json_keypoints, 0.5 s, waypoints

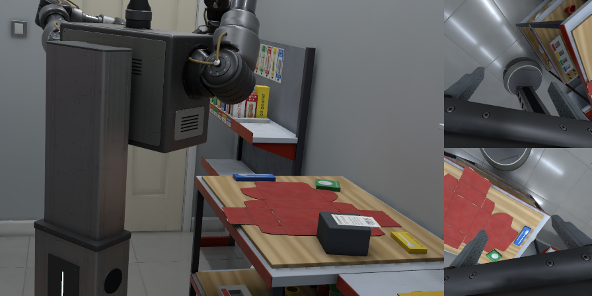R 457 28 391, 0 0 -100, 0 100 0, 110. L 507 414 223, 0 -26 -97, -6 -96 26, 110. Base. Camera -1059 -954 599, 83 51 -23, 54 -84 8
{"right": {"points": [456.6, 27.6, 510.9, 456.5, -37.5, 390.9, 456.5, 92.5, 390.8]}, "left": {"points": [507.1, 445.6, 338.8, 503.2, 351.8, 239.7, 510.8, 477.1, 206.0]}, "base": [0.0, 0.0, 0.000]}

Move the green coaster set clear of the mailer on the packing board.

{"right": {"points": [456.2, 27.6, 511.0, 456.1, -37.5, 391.1, 456.2, 92.5, 390.9]}, "left": {"points": [507.0, 445.3, 339.0, 503.2, 351.5, 239.9, 510.7, 476.8, 206.3]}, "base": [0.0, 0.0, -0.321]}
